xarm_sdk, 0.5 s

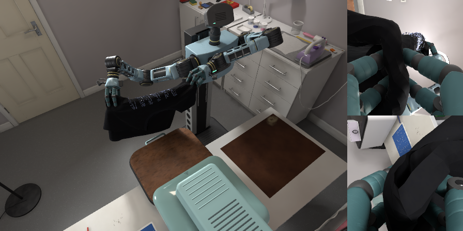R 98 -711 1188, 64 -46 -61, -50 36 -79, 1, tips 18 -5 132, 19 12 132, -19 10 132, -19 -6 132. L 194 -287 1185, 6 -98 -19, 1 -19 98, 1, tips 18 0 128, 19 -16 129, -19 -18 130, -19 0 128. Camera 995 -825 1991, -59 31 -74, 53 85 -7
right.set_servo_cartesian([98.1, -710.7, 1188.2, -127.7, 0.2, -125.7])
right.set_gripper_position(6)
right.move_thumb(18.3, -4.7, 132.2)
right.move_index(18.6, 12.3, 132.1)
right.move_middle(-18.6, 9.6, 132.3)
right.move_ring(-18.6, -6.5, 132.4)
left.set_servo_cartesian([193.8, -286.7, 1185.3, 101.1, 0.0, 3.3])
left.set_gripper_position(4)
left.move_thumb(18.3, 0.2, 127.8)
left.move_index(18.6, -16.5, 129.1)
left.move_middle(-18.6, -17.8, 130.1)
left.move_ring(-18.6, -0.1, 128.1)

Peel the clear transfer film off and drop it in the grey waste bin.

right.set_servo_cartesian([99.3, -711.1, 1121.3, -128.1, -0.1, -124.9])
right.set_gripper_position(0)
right.move_thumb(18.3, 21.3, 115.4)
right.move_index(18.6, -24.9, 107.5)
right.move_middle(-18.6, -26.5, 107.1)
right.move_ring(-18.6, 28.6, 106.3)
left.set_servo_cartesian([195.5, -286.1, 1108.6, 101.2, 0.1, 3.3])
left.set_gripper_position(0)
left.move_thumb(18.3, -15.2, 118.5)
left.move_index(18.6, 11.6, 114.1)
left.move_middle(-18.6, 11.6, 114.5)
left.move_ring(-18.6, -25.4, 109.8)
